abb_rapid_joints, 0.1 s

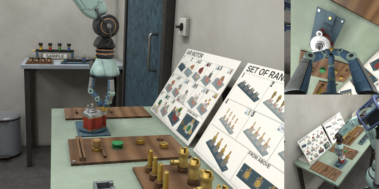R joints -4 16 118 -1 38 13, 401 29 91, 0 0 -100, 99 -15 0, 7, tips 0 -12 146, 10 4 146, -10 5 146. Torso joints 277. Base. Camera 225 -1052 364, 27 94 -22, 96 -26 4
MoveAbsJ [-4.0,16.0,118.4,-0.8,37.6,13.5], vmax, fine, tool0;
g_MoveTo 7.0;
Set_thumb [0.0,-12.3,146.4];
Set_index [9.7,4.2,146.0];
Set_middle [-10.4,5.3,146.0];
Set_torso [276.6];
Set_base [0.0,0.0,0.0];

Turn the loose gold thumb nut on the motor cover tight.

MoveAbsJ [-3.7,16.6,118.3,-0.3,37.3,41.7], vmax, fine, tool0;
g_MoveTo 11.5;
Set_thumb [0.0,-11.7,147.1];
Set_index [9.8,10.0,148.2];
Set_middle [-12.0,7.7,147.8];
Set_base [-0.1,0.1,0.0];
